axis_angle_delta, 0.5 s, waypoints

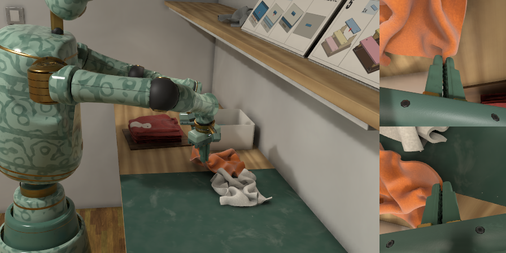R 578 -104 81, 10 16 -98, -89 -43 -16, 3. L 597 75 78, 19 3 -98, -85 51 -15, 4. Base. Camera 219 -1402 693, 21 91 -35, 98 -21 5

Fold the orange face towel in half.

right position: -4.3 -1.4 5.9; rotation: 0.15 -0.18 -0.97 8.9; gripper: 0.0
left position: -5.0 1.3 6.0; rotation: -0.51 0.08 0.86 12.0; gripper: 0.0
base: 0.0 0.0 0.0
